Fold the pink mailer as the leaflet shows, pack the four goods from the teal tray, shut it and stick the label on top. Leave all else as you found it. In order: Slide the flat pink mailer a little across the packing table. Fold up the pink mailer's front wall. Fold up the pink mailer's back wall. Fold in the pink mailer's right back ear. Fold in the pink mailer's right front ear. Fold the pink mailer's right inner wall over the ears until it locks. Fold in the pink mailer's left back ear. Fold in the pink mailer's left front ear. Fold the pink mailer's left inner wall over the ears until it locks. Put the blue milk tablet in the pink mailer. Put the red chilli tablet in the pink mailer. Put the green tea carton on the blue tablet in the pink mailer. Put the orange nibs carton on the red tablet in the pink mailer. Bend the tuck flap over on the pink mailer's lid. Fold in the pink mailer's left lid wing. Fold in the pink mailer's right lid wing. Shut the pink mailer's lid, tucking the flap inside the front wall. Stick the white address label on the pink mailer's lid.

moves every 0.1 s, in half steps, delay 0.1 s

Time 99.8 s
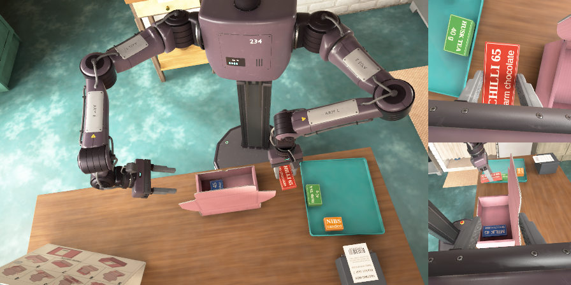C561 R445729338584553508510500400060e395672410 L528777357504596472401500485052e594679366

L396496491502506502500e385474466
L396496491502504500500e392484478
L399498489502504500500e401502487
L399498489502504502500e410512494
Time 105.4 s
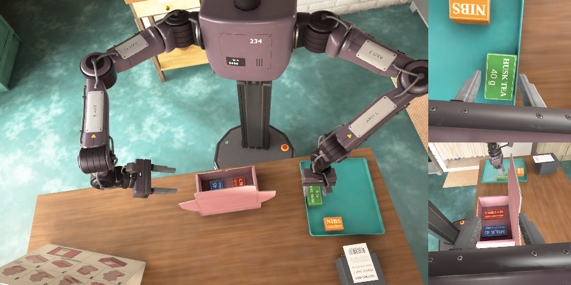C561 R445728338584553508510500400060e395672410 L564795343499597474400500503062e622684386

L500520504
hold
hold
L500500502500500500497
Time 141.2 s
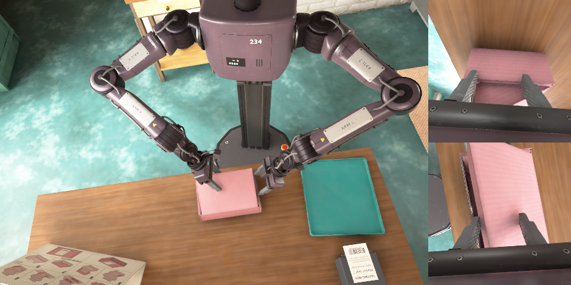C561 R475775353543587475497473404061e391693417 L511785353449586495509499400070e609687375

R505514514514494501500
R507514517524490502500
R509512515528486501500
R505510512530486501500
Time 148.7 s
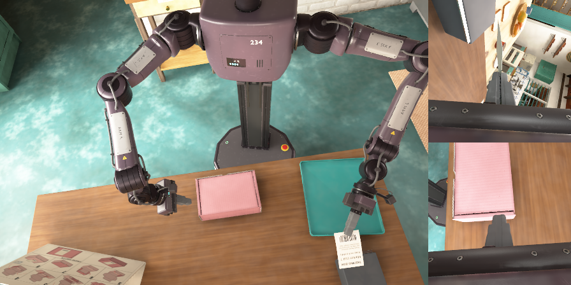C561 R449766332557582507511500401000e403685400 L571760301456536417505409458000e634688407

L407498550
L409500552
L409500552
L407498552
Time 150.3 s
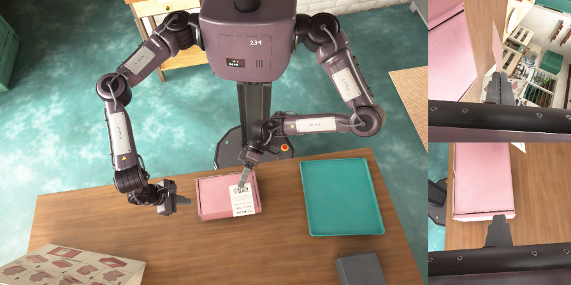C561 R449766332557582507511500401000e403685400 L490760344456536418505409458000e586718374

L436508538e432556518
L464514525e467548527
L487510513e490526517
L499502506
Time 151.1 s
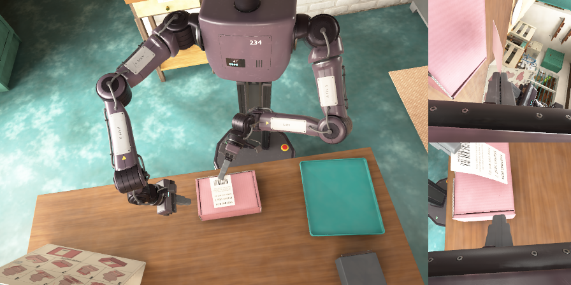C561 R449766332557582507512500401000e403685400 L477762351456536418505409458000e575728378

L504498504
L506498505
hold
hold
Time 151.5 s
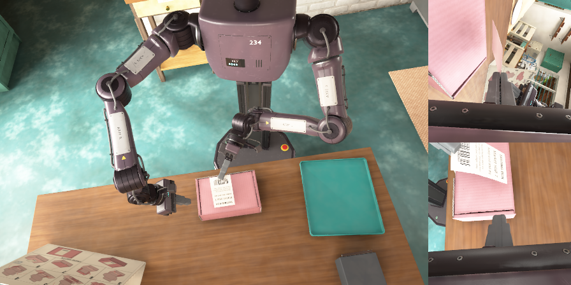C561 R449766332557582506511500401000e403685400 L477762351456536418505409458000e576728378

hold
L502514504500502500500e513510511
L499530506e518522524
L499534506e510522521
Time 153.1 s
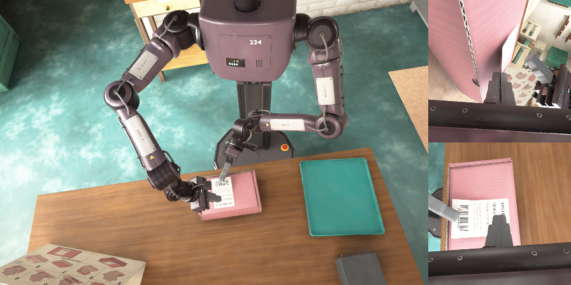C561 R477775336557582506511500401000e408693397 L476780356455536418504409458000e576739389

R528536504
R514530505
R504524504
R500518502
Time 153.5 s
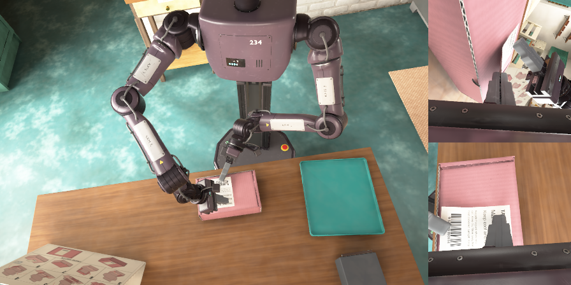C561 R481782336557582506511500401000e411697396 L476780356455536418504409458000e576739389

R500518502 L502498502
hold
hold
hold
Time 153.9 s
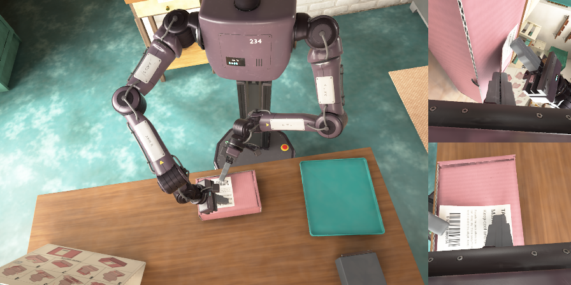C561 R481782336558581506511500401000e412698396 L476780356455536418504409458000e576738389

L502500502500500500518
hold
hold
hold
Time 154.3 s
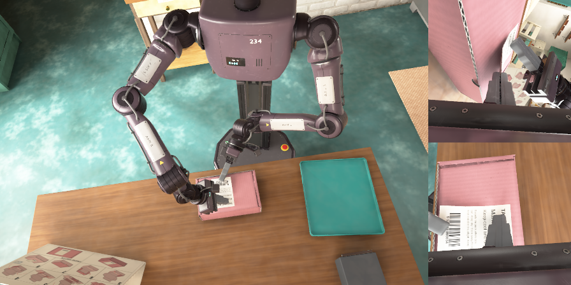C561 R481782336558581506511500401000e412698396 L476780356455536418504409458006e576738389

L502498502
hold
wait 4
L500500496
hold
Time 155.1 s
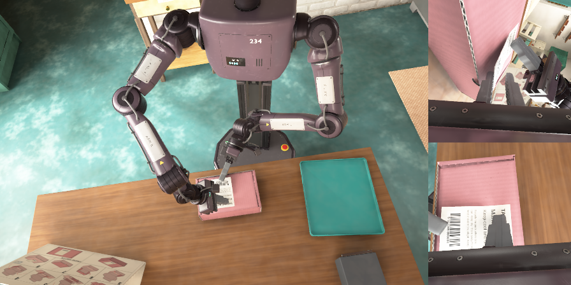C561 R481782336558581506511500401000e412698396 L476780357455536418504409458018e576738389

hold
hold
L509494513e509510513
L516488526e518518528
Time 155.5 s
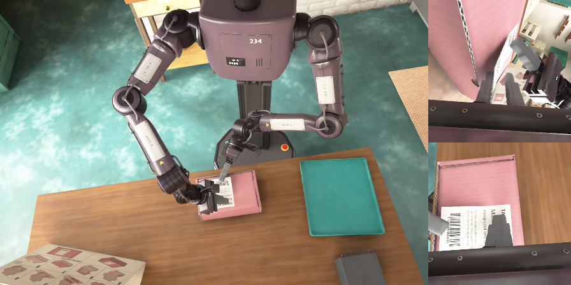C561 R481782336558581506511500401000e412698396 L477779357455536418504409458018e577739390

L519486532e521520534
R500514502 L523484532500500500540e523518536
R500500502 L531478535500500500540e532520543
R499486506 L541472536500498502540e544518552
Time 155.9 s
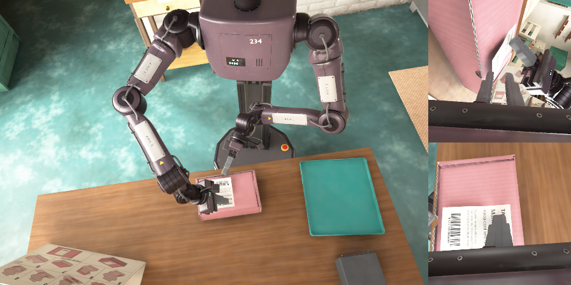C561 R481782336558581506511500401000e412698396 L481776363455536418504409458018e583744398

R498476520 L550466543500500502540e551512559
R499476538 L556460549498500500528e557506561
R498492550 L558460551e557502563
R498508548 L554462547e555498563
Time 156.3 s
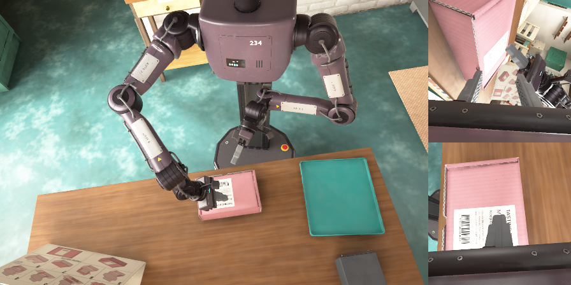C561 R481779341557582506511500401000e405696400 L492769372455536418504409458060e595746412

R497520528 L545470536e547494556
R499524510 L534478525e536492543
R500522500 L519488514e520494524
R502518500 L508496505
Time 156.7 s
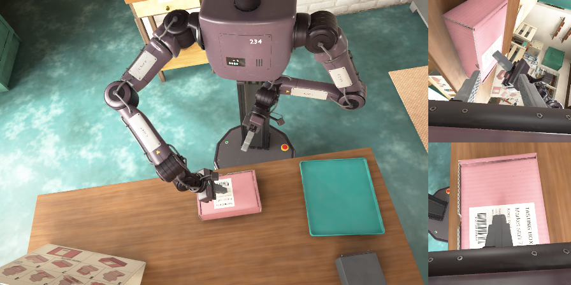C561 R480783346557582506511500401000e404698402 L501762380455536418504409458060e603744422

hold
R500518500
hold
R500514500
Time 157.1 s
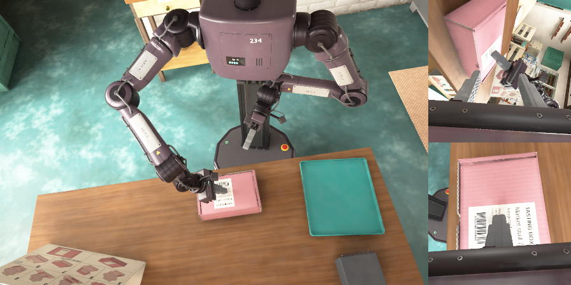C561 R480783346558581506511500401000e404698402 L501763380455536418504409458060e603744422

R500500500500502502500
R500486504
R500478518 L500498502
R499478536
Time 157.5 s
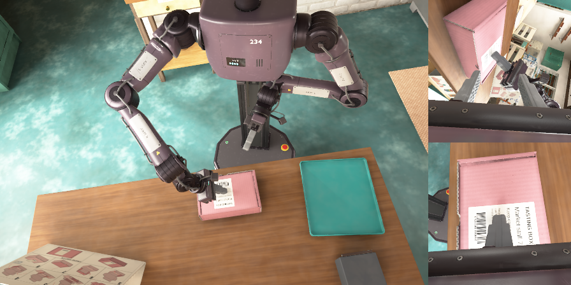C561 R480781346557582506510500401000e402698404 L501763379455536418504409458060e603744422

R496492548e476492522
R496508546
R497518528
R499522508
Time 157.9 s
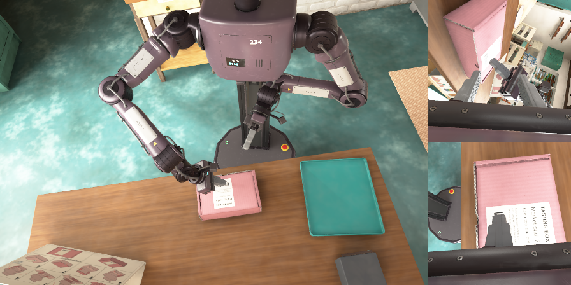C561 R479781355557582505510500400000e398697408 L501762380455536418504409458060e603744422

R502522500
R502518502
hold
R502518502
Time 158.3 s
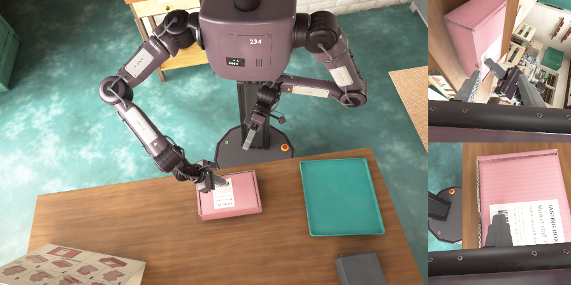C561 R479783355558581505510499401000e398698408 L501762380455536418504409458060e603744422

hold
R502514502
R502496502
R496472502502500502540
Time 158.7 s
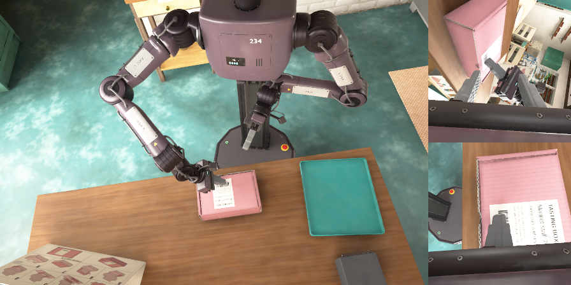C561 R479783356557582506510500401000e398698408 L501763380455536418504409458060e603744422

R472444501500500502540
R442432503498500500540
R417440505500500500540
R405450504500500500540
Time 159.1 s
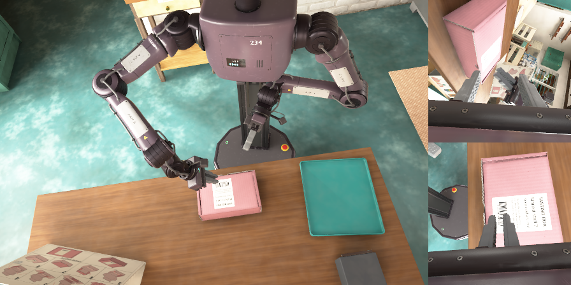C561 R467771355557582506510500400025e392692414 L501763380455536418504409458060e603744422

R402456499500500500535
R408460498e482468524
R426468499
R450476502
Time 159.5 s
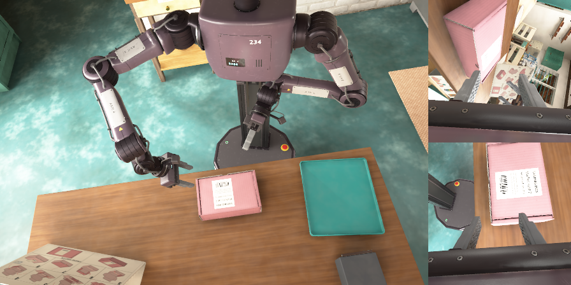C561 R446762355557582505510500400060e387685421 L501763380455536418504409458060e603745422

R476488502
hold
hold
hold
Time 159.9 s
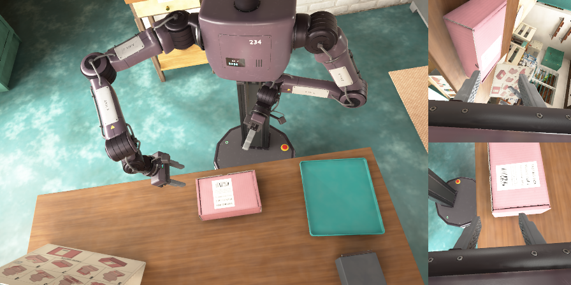C561 R444761355557582506510500400060e387684422 L501763380455536418504409458060e603745422

R502498502
hold
R504498502 L502498504
hold
L504500504
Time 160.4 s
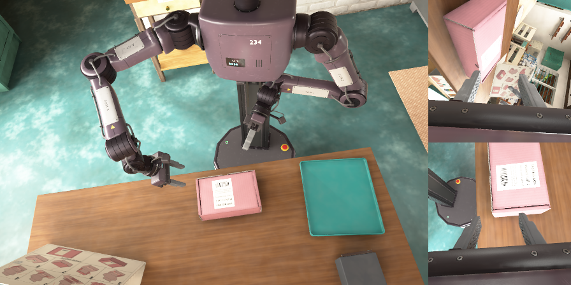C561 R444761355557582506510500400060e387684422 L501762380455536418504409458060e603745422

hold
L502500502
hold
hold
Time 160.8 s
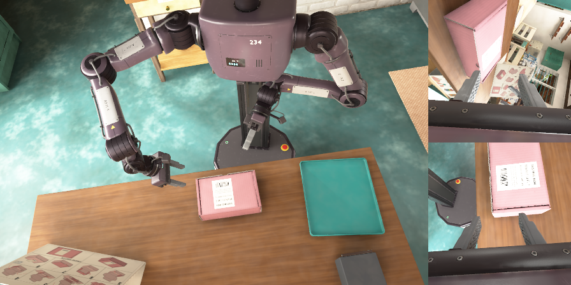C561 R444761355557582506510500400060e387685422 L501763380455536418504409458060e603745423

hold
hold
hold
hold
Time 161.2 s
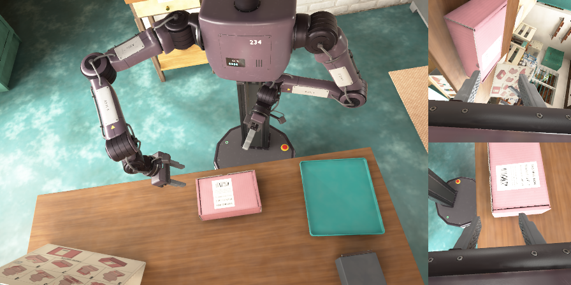C561 R444761355557582506510500400060e387685422 L501763380455536418504409458060e603745423

done
